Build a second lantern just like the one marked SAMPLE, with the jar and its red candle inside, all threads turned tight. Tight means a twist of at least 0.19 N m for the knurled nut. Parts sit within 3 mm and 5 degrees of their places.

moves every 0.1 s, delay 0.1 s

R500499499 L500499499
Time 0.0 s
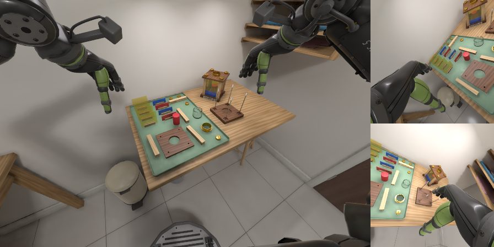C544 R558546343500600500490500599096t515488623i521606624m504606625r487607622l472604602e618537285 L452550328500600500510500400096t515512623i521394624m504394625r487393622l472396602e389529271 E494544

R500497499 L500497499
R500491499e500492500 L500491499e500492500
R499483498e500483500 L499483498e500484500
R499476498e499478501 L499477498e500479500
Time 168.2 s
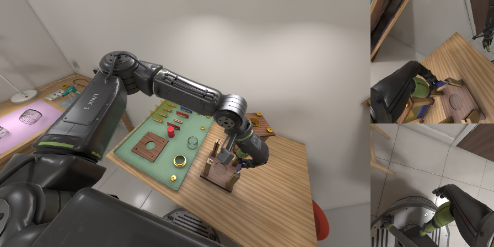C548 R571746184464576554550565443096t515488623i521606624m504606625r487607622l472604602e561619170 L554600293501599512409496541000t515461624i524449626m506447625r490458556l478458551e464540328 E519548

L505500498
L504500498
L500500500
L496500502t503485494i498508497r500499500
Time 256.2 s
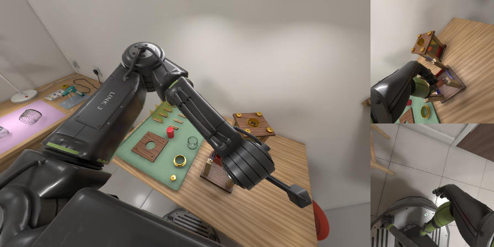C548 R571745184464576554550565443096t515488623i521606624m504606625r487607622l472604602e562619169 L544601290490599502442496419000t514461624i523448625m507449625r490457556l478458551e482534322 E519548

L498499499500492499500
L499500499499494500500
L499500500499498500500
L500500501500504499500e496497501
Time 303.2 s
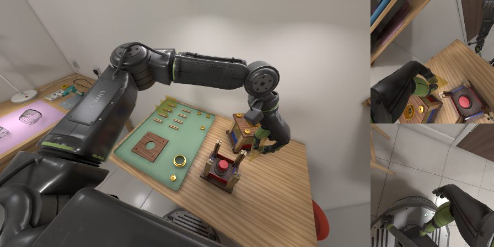C548 R571746184464576554550565443096t515488623i521606624m504606625r487607622l472604602e561619169 L563586299492600504414491550000t515459624i523445625m507446625r490457556l478458551e474535325 E519548

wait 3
L498499501
L497499501
L497499501
hold
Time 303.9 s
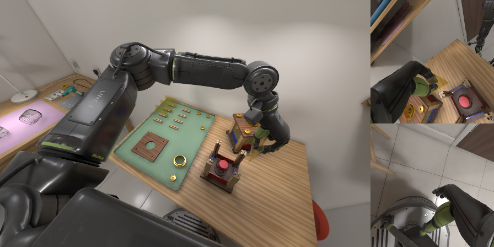C548 R571746184464576554550565443096t515488623i521606624m504606625r487607622l472604602e561619169 L563586299492600504414491550000t515459624i523445625m507446625r490457556l478458551e473535325 E519548

hold
L497499499
L491499494502501499500
L484499488504502497500
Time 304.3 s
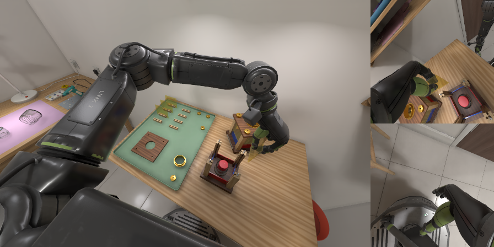C548 R571746184464576554550565443096t515488623i521606624m504606625r487607622l472604602e561619169 L562586298492600504414491550000t515459624i523445625m507446625r490457556l478458551e473535325 E519548

L480502483505502496500e482490501
L479505482504502496500e484490500
L487509489502501498500
L495511496
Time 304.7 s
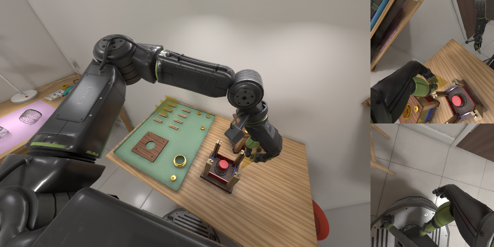C548 R571746184464576554551565443096t515488623i521606624m504606625r487607622l472604602e561619170 L555588292498599511415492552000t515459624i523445625m507446625r490457556l478458551e466531326 E519548

L499510500
L500507501
hold
hold
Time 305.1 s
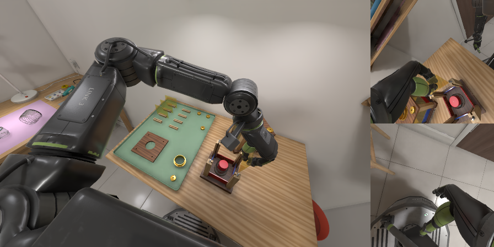C548 R571746184464576554550565443096t515488623i521606624m504606625r487607622l472604602e561619169 L554592292498599511415492552000t515459624i523445625m507446625r490457556l478458551e466532326 E519548

hold
hold
L499500500
hold
hold
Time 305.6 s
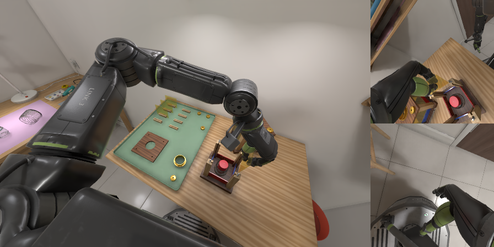C548 R571746184464576554550565443096t515488623i521606624m504606625r487607622l472604602e561619170 L554592292498599511415492552000t515459624i523445625m507446625r490457556l478458551e466533326 E519548

hold
L499500501
L499501501
L500502500500501500500
L500502499
L501502499
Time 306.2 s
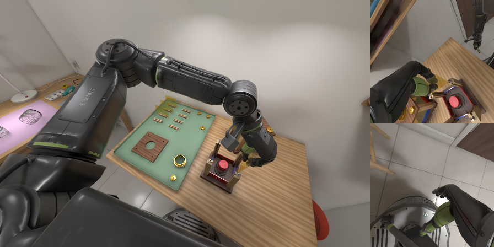C548 R571746184464576554550565443096t515488623i521606624m504606625r487607622l472604602e561619170 L555593292498599511415492552000t515459624i523445625m507446625r490457556l478458551e466533326 E519548

L501502499
hold
hold
L497500502
